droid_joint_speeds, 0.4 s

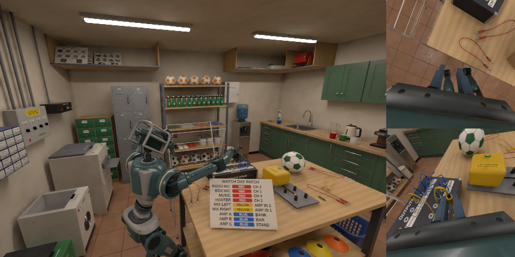R joints 109 31 -120 55 -102 34 -133, 777 -315 248, 84 -8 -53, -10 -99 -2, 13. L joints 135 44 -94 123 -63 87 -118, 343 122 314, 28 -9 -96, -29 -96 0, 30. Torso joints 388. Base. Camera -497 -920 862, 71 67 -23, 69 -73 -1

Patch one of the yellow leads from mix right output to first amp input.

[-0.16, -0.51, 0.05, -0.46, 0.03, 0.12, 0.11, 1.00, 0.00, -0.01, 0.00, 0.00, 0.00, 0.00, 0.00, 0.73, 0.000, 0.000, 0.000, 0.000]
